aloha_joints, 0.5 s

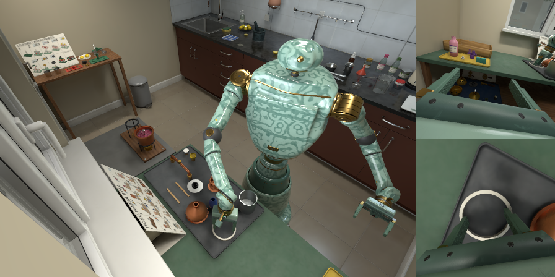R joints 68 9 -87 52 84 -74 -130, 576 -75 26, 17 6 -98, 32 -95 0, 78. L joints -33 28 31 80 -49 67 -142, 290 498 85, 95 -31 -7, -31 -95 -5, 110. Torso joints 359. Base. Camera 1023 107 1058, -63 -36 -69, -48 88 -2
[-0.575, 0.480, 0.539, 1.401, -0.849, 1.167, -2.473, 1.00, 1.178, 0.158, -1.516, 0.910, 1.461, -1.298, -2.266, 0.71, 0.359, 0.000, 0.000, 0.000]

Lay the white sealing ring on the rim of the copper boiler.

[-0.575, 0.480, 0.539, 1.401, -0.849, 1.167, -2.473, 1.00, 1.242, 0.218, -1.497, 1.059, 1.517, -1.421, -2.162, 0.73, 0.359, 0.000, 0.000, 0.000]
